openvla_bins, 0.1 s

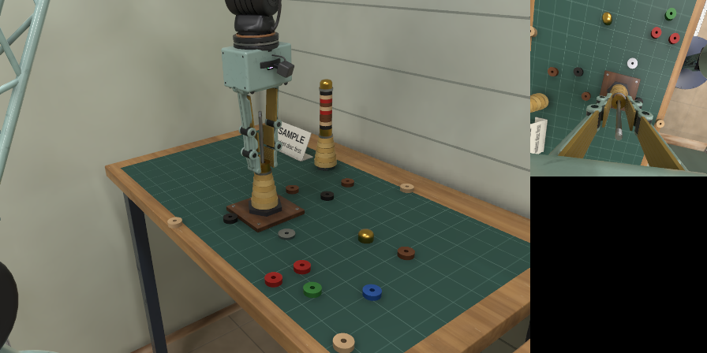R -6 -40 1060, 5 91 42, -75 31 -58, 33. Camera 1343, -4 -91 -42

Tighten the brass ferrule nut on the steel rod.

128 128 128 128 128 128 29
